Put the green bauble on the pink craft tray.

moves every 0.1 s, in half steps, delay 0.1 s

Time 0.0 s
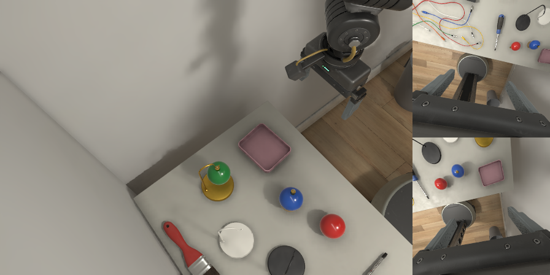C565 R543662344500600500441500581110e566567396 L604634262500600500441500581110e657533234

hold
R496502499497498503500
R485508495490496510500
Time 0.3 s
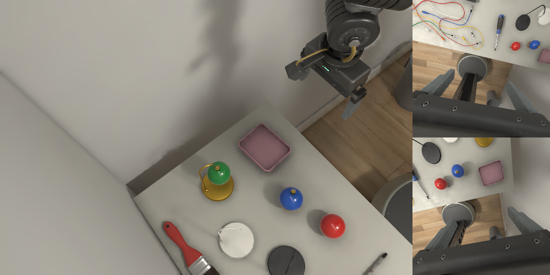C565 R543662344500600500441500580110e566567396 L604634262500600500441500581110e657533234

R474514493483494518500
R465518491476494523500
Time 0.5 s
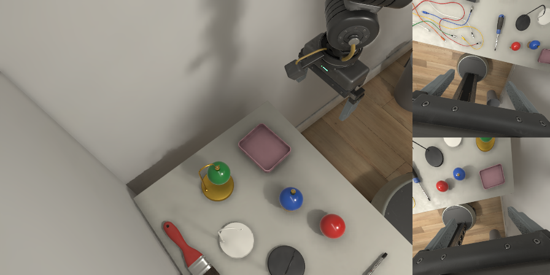C565 R541663343496600496439501579110e566569398 L604634261500600500441500581110e657533234

R459520490473492526500
R457520491473492528500
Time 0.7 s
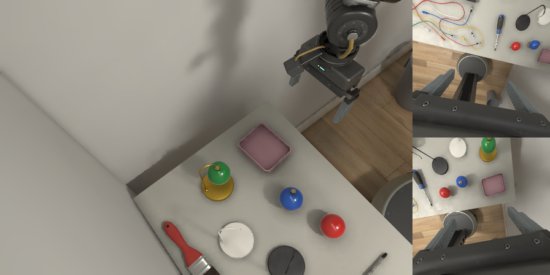C565 R537665342486598484437503577110e569578407 L604634262500600500441500581110e657533234

R457520489474492530500
R456520487474492530500
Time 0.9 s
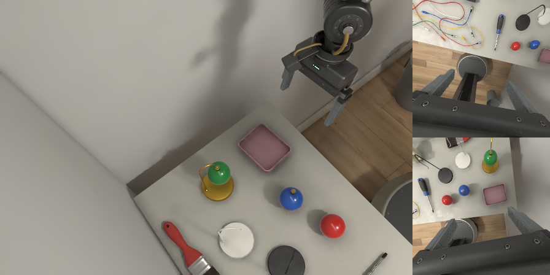C565 R532667342477594475434503575110e571588413 L604634262500600500441500581110e657533234

R457520489474492530500
R454520487474492532500e541706538
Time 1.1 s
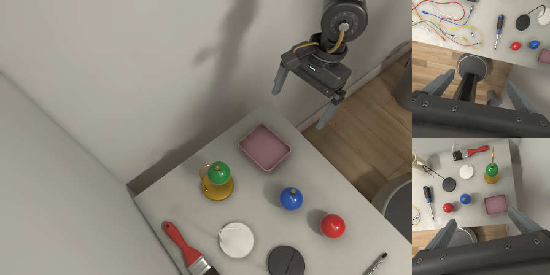C565 R529669341470590468432503573110e573595416 L604634262500600500441500581110e657533233

R450526486476492530500e539692510
R442534488481494527500e538650498
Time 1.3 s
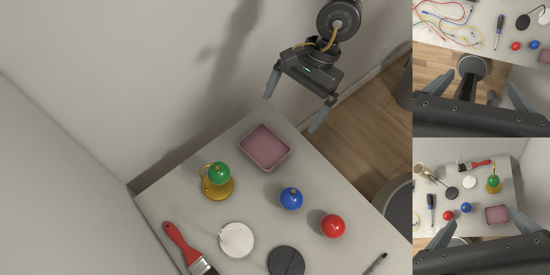C565 R524671339462583459430503571110e576615421 L604634262500600500441500581110e657533233

R430544486486496521500
R419558483
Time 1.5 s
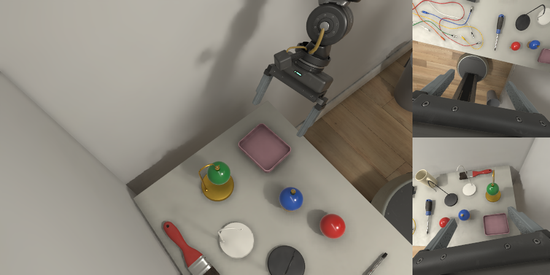C565 R518675338456577453428501569110e580631421 L604634262500600500441500581110e657533233

R414566482
R414570480498502502472
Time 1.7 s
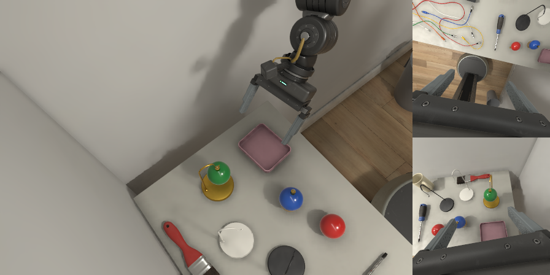C565 R510681336454575452427500569110e580637418 L604634262500600500441500581110e657533234

R422572478
R434570477
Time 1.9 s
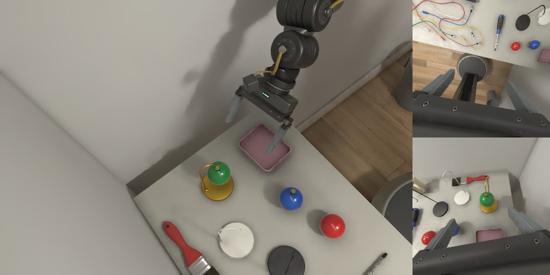C565 R501688334454574451428500569110e577642413 L604635262500600500441500581110e657533234

R448560478500500500500
R464550483
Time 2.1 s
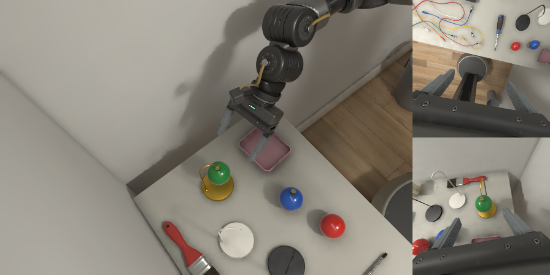C565 R495695332454574451428500569083e574648407 L604635262500600500441500581110e657533234

R477536487
R486522491
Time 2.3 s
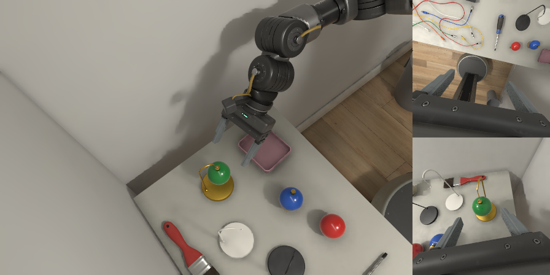C565 R492700330454574451427501569082e572651402 L604634262500600500441500581110e657533234

R493512495
hold
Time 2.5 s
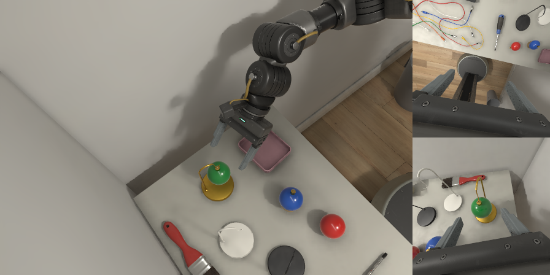C565 R490702329454574451427500569082e572653399 L604634262500600500441500581110e657533234

hold
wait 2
R497506497500500500497
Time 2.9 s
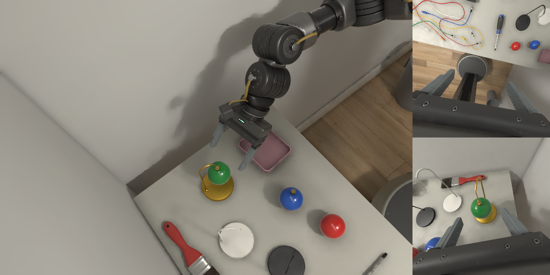C565 R490702329454574451428500569082e572653399 L604634262500600500441500581110e657533234

R492514491500500500496
R486526483
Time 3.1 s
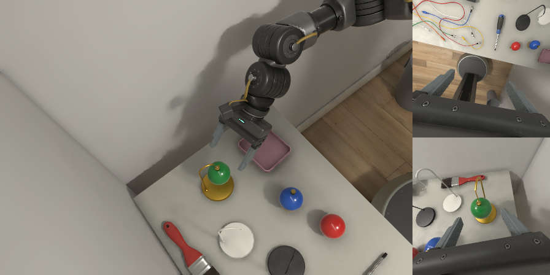C565 R490703329454574451428500569082e572654399 L604634262500600500441500581110e657533234

R478536476500500500497
R476540472
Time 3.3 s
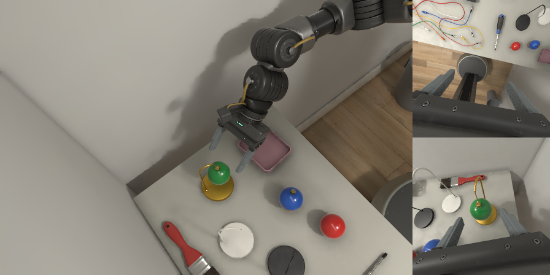C565 R489705327454574451428500569078e571655397 L604634262500600500441500581110e657533234

R476540474500500500497
R481532479
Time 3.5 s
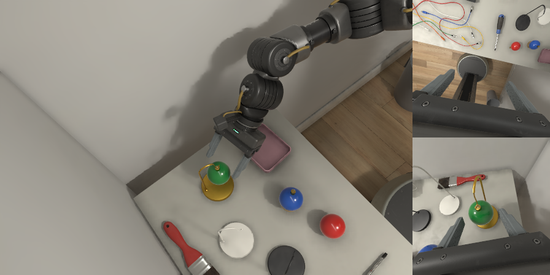C565 R486709325454574451427501569075e569657393 L604634262500600500441500581110e657533234

R486524483500502502497
R489514488
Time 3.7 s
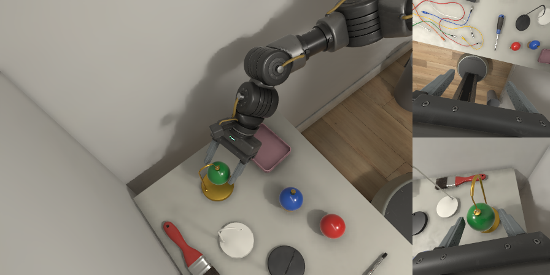C565 R484713322454574451427501569072e568659389 L604635262500600500441500581110e657533234

R494510493502500500497
hold
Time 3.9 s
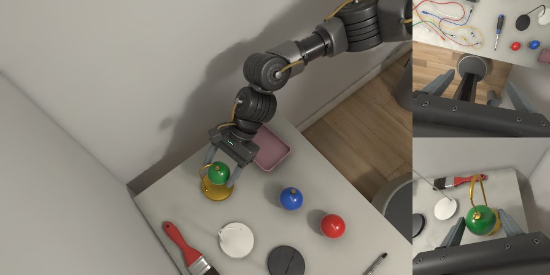C565 R483715321453574452428500569066e568660386 L604634262500600500441500581110e657533234

R500502498500500500500
hold
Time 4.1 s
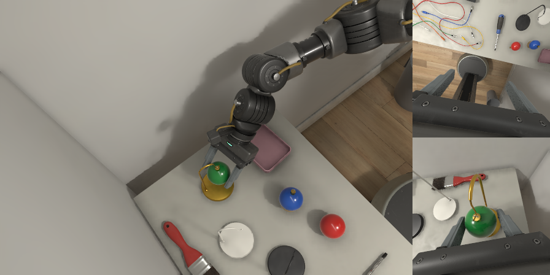C565 R482715321454575452428500569066e567660386 L604634262500600500441500581110e657533234

R500498500500500500497
R500498500500500500496
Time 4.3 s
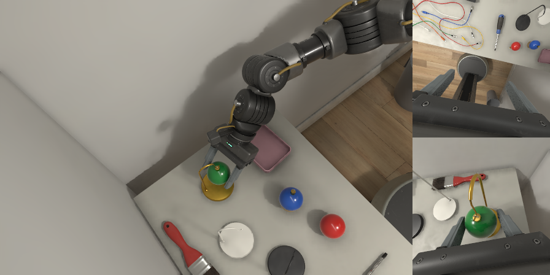C565 R482715321454574452428500569066e568660386 L604635262500600500441500581110e657533234

hold
R502500500500500500497
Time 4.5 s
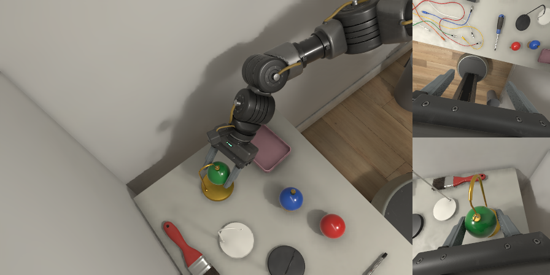C565 R482715321454574452428500569062e568660386 L604634262500600500441500581110e657533234

hold
R500500500500500500497
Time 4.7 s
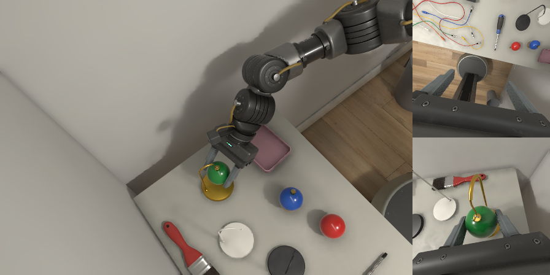C565 R483715321454574452428500569060e568660386 L604634262500600500441500581110e657533234

R500500500
hold
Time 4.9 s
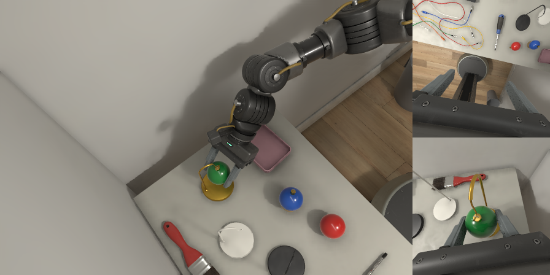C565 R482715321454574452428500569059e568660386 L604634262500600500441500581110e657533234

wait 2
R502498502
R504496501
R505494503
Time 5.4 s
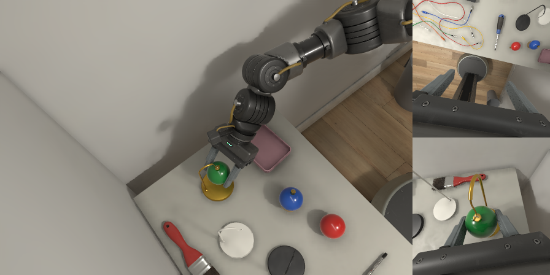C565 R483715321454574452428500569059e568660386 L604634262500600500441500581110e657533234

R507494505
R511494506
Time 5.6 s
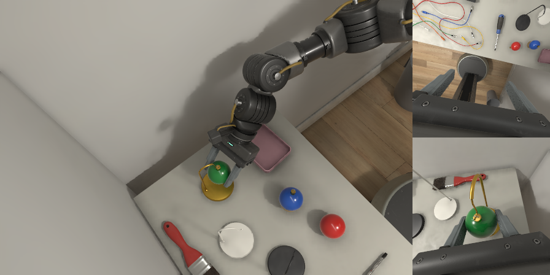C565 R483715321454574452428500569059e568660387 L604634262500600500441500581110e657533234

R518494508
R525492511
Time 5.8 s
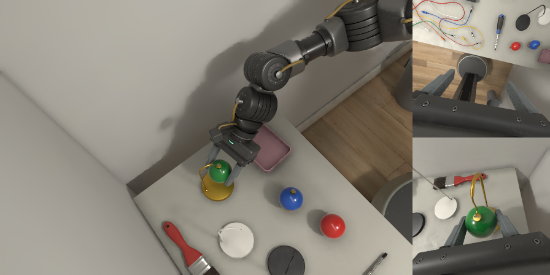C565 R484714322454574452428500569059e569660389 L604634262500600500441500581110e657533234

R532488516
R534484515
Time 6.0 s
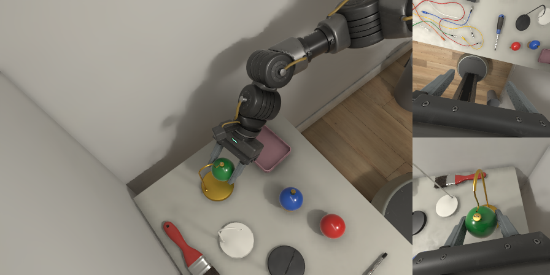C565 R486714323454574452428500569059e570660391 L604635262500600500441500581110e657533234

R530486514
R518492508
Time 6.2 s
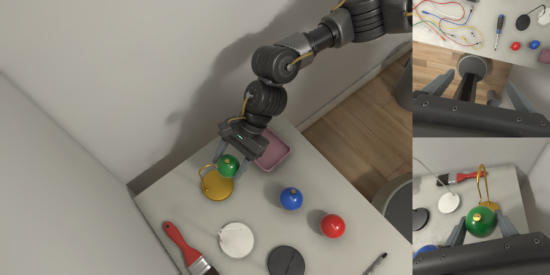C565 R490712324454574452428500569059e572659394 L604634262500600500441500581110e657533234

hold
hold
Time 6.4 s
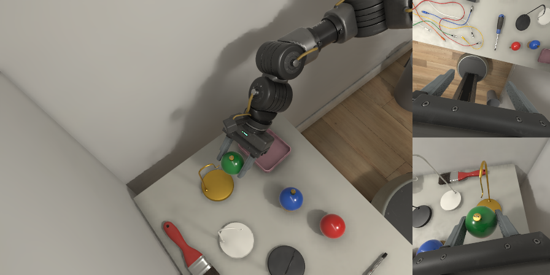C565 R492711325454574452428500569059e573659396 L604634262500600500441500581110e657533234

hold
R508498507
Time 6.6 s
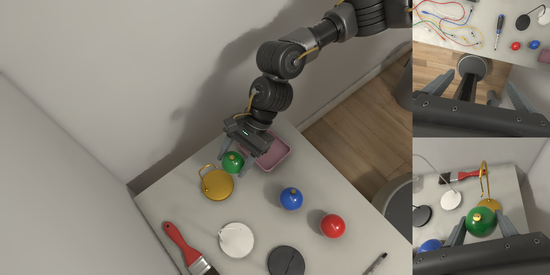C565 R492711325454574452428500569059e573659397 L604634262500600500441500581110e657533234

R517498515
R533500530
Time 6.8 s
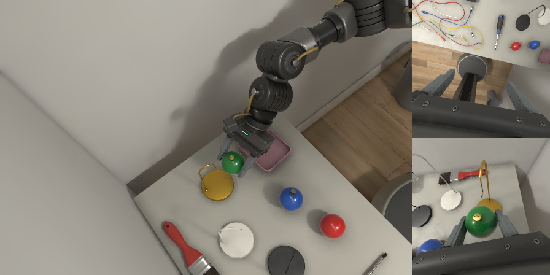C565 R492711326454574452428500569059e574658397 L604635262500600500441500581110e657533234

R548504543
R564512560
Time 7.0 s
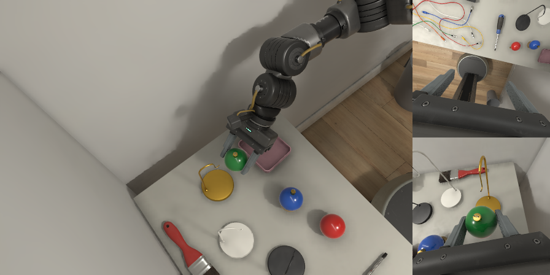C565 R495711328454574452428500569059e576658400 L604635262500600500441500581110e657533234

R574524568
R566542559
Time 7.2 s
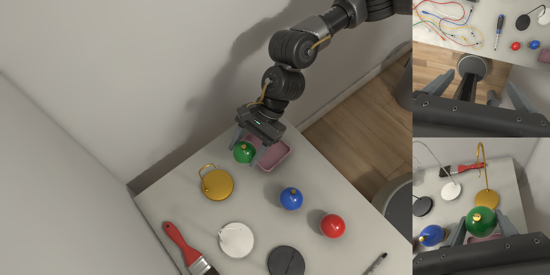C565 R501712334454574452428500569059e581656408 L604635262500600500441500581110e657533234

R551556546
R528562527
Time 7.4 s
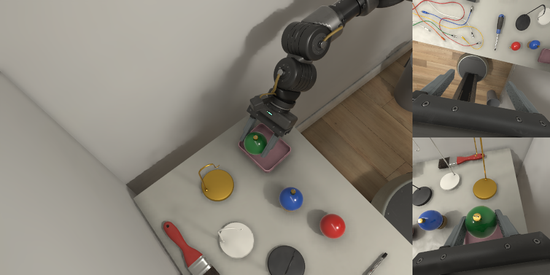C565 R510717342454574452428500569059e589655415 L604634262500600500441500581110e657533233

R513556514
R505542503
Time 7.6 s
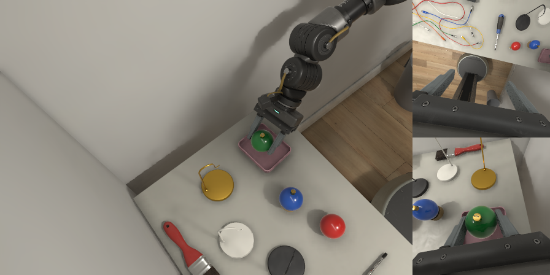C565 R512722344454574451428500569059e591656416 L604634262500600500441500581110e657533233

R502528502
R502516500
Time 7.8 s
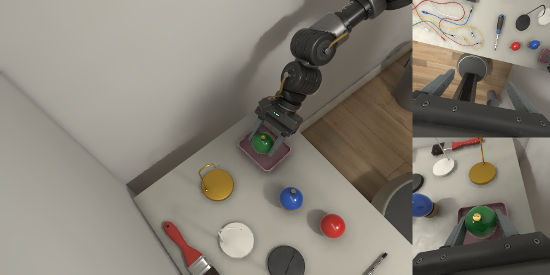C565 R512727344454574452428500569059e592658415 L604635262500600500441500581110e657533233

R502512500
hold
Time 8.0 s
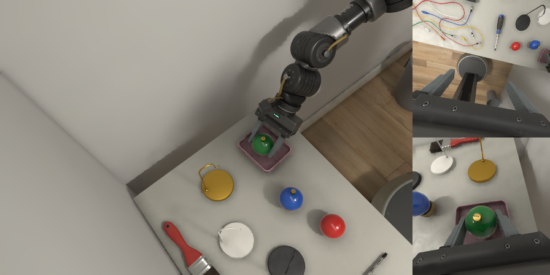C565 R512729344454574452428500569059e593660414 L604634262500600500441500581110e657533234

hold
R500500500
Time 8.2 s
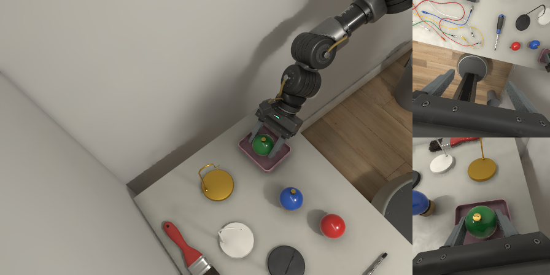C565 R512729344454574452428500569059e593660414 L604634262500600500441500581110e657533234

hold
hold
R500500500500500500517
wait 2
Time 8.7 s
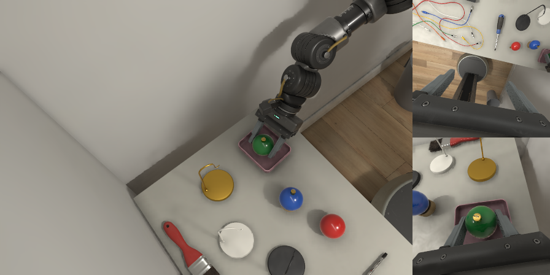C565 R512729344454574452428500569059e593660414 L604634262500600500441500581110e657533234

hold
R500496500
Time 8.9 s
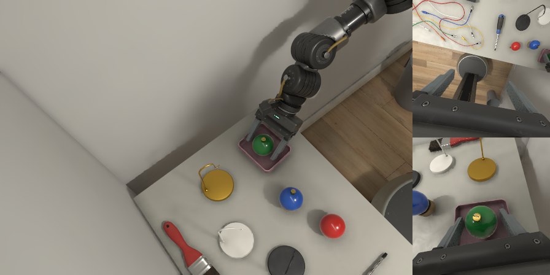C565 R512729344454574452428500569076e593660414 L604634262500600500441500581110e657533234

R503488503
R508472509
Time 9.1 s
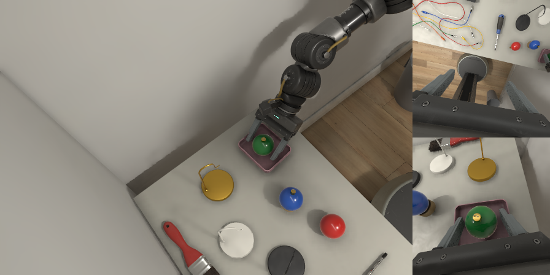C565 R512729344454574452428500569076e593660414 L604634262500600500441500581110e657533234

R515454513
R520436518500500500534
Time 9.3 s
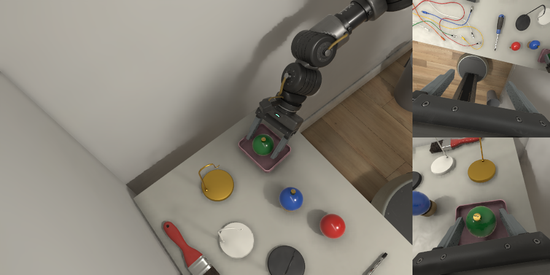C565 R513727345454574452428500569076e593658415 L604635262500600500441500581110e657533234

R523420524
R526414525
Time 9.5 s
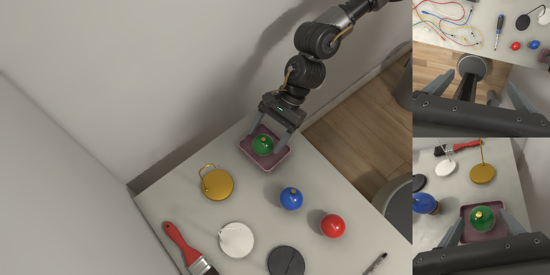C565 R515719348454574452428500569080e594650422 L604635262500600500441500581110e657533234

R524418526
R521430522
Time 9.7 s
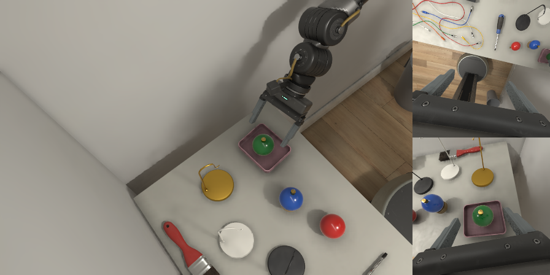C565 R517712350454574452428500569102e595646424 L604634262500600500441500581110e657533234

R518442519
R513458514
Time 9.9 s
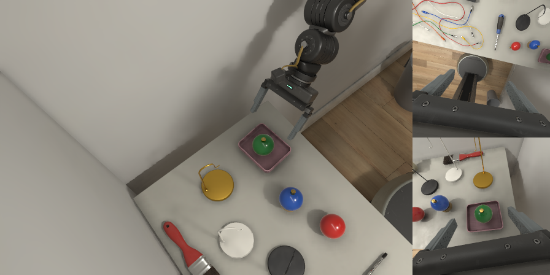C565 R520703352454574452428500569110e597639428 L604634262500600500441500581110e657533233

R508474509
R503486503
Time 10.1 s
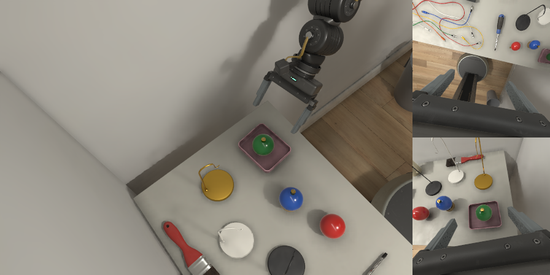C565 R521699354454574452428500569110e598638429 L604634262500600500441500581110e657533233

R502494502
hold
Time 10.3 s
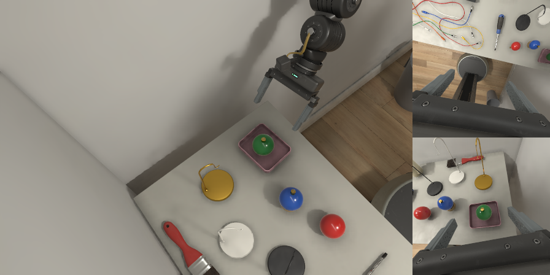C565 R522699354454574452428500569110e599638430 L604634262500600500441500581110e657533234

hold
hold
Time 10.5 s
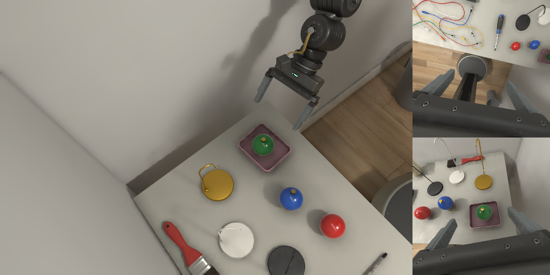C565 R522698354454574452428500569110e599638430 L604634262500600500441500581110e657533234

hold
hold
